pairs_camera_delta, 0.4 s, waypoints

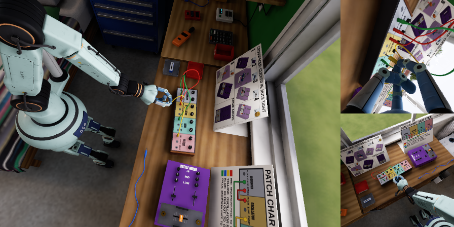R -6 -61 839, 82 25 51, 56 -23 -79, 12, tips 0 26 97, 6 4 146, -7 4 146. Base. Camera 1759, 6 -42 -90

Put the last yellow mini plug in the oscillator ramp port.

position x=+40 y=+36 z=+15 rotation rx=-7.3 ry=+10.4 rz=-2.7 grip=-12 thumb thumb_x=+0 thumb_y=+0 thumb_z=+1 index index_x=-8 index_y=-1 index_z=-4 middle middle_x=+8 middle_y=-1 middle_z=-4 | base forward=+0 left=+0 turn_left=+0.0
